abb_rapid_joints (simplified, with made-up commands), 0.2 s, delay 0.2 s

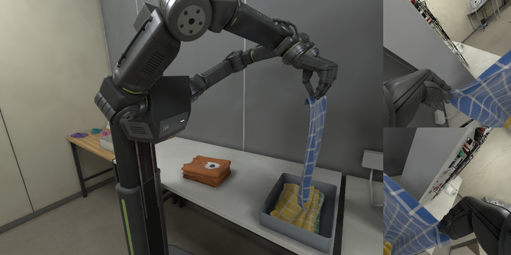R joints 132 3 -118 80 94 -66 85, 583 47 486, 9 4 -99, 98 -16 9, 0, tips 13 28 105, 18 40 105, 4 41 107, -10 38 102, -23 40 91. L joints 130 48 -120 81 102 -55 20, 630 277 495, 8 -2 -100, -98 19 -8, 0, tips 14 -41 104, 20 -45 107, 3 -37 105, -11 -39 102, -23 -40 92. Torso joints 812. Base. Camera 519 -577 547, -47 85 -25, 88 47 -6
T_ROB_R: MoveAbsJ [132.4,3.4,-117.9,80.2,94.4,-66.3,84.6], v10, fine, tool0;
T_ROB_R: g_MoveTo 0.0;
T_ROB_R: Set_thumb [12.9,28.5,104.8];
T_ROB_R: Set_index [17.9,39.9,104.8];
T_ROB_R: Set_middle [4.1,40.9,106.8];
T_ROB_R: Set_ring [-10.2,37.9,101.7];
T_ROB_R: Set_little [-23.3,40.2,91.2];
T_ROB_L: MoveAbsJ [130.2,48.0,-120.2,81.5,102.0,-55.3,20.2], v10, fine, tool0;
T_ROB_L: g_MoveTo 0.0;
T_ROB_L: Set_thumb [13.5,-41.3,104.1];
T_ROB_L: Set_index [19.6,-45.5,106.5];
T_ROB_L: Set_middle [3.2,-37.2,104.8];
T_ROB_L: Set_ring [-10.9,-38.6,102.1];
T_ROB_L: Set_little [-23.1,-39.6,91.5];
Set_torso [811.7];
Set_base [0.0,0.0,0.0];

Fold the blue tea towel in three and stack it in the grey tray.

T_ROB_R: MoveAbsJ [130.0,0.5,-118.2,75.9,93.9,-66.3,84.3], v100, fine, tool0;
T_ROB_R: Set_thumb [16.3,59.4,89.9];
T_ROB_R: Set_index [15.4,25.0,96.8];
T_ROB_R: Set_middle [4.2,29.3,100.2];
T_ROB_R: Set_little [-23.3,40.6,91.7];
T_ROB_L: MoveAbsJ [127.7,47.8,-119.3,77.9,103.0,-54.2,16.3], v80, fine, tool0;
T_ROB_L: Set_thumb [16.6,-69.6,87.7];
T_ROB_L: Set_index [15.5,-24.9,96.9];
T_ROB_L: Set_middle [4.5,-29.4,100.0];
T_ROB_L: Set_ring [-10.9,-38.5,102.1];
T_ROB_L: Set_little [-22.6,-39.8,91.2];
